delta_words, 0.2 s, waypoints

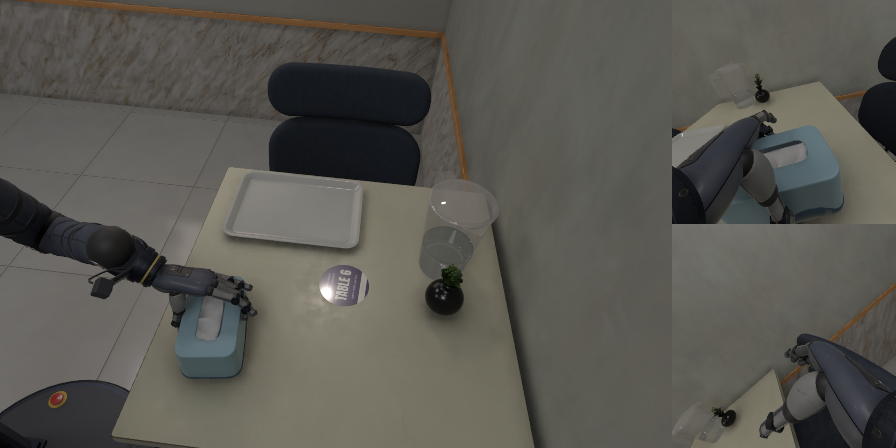R -158 488 54, 69 26 68, 70 0 -71, 96, tips 15 -12 123, 21 106 124, 4 106 125, -13 107 122, -28 104 102. L -191 699 389, 33 86 -38, -94 28 -17, 96, tips -4 17 116, 21 -126 110, 3 -102 123, -14 -104 119, -30 -122 87. Camera 764, 3 73 68, 100 -4 0

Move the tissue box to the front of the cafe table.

R right 0 L down 3 away 1 tipaway 0t498483504i500500500m501517500r500509502l500499501
